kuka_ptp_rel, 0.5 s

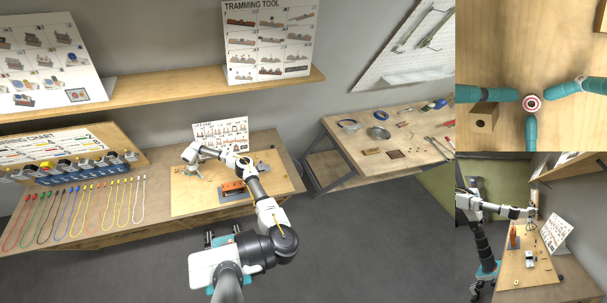R joints 73 2 -88 54 -105 81 79, 576 116 -9, 0 0 -100, -90 44 0, 33, tips 0 -23 167, 20 11 167, -20 11 167. Torso joints 436. Base. Camera 52 -18 1088, 53 -11 -84, -21 -98 0

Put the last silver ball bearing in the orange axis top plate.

PTP_REL {A1 -0.03, A2 -0.09, A3 -0.01, A4 -0.14, A5 -0.01, A6 -0.02, A7 -0.04}
GRIP(13.1)
SET_thumb({thumb_x 0.0, thumb_y 7.6, thumb_z 0.3})
SET_index({index_x -8.2, index_y -4.3, index_z 0.0})
SET_middle({middle_x 7.7, middle_y -4.4, middle_z 0.0})
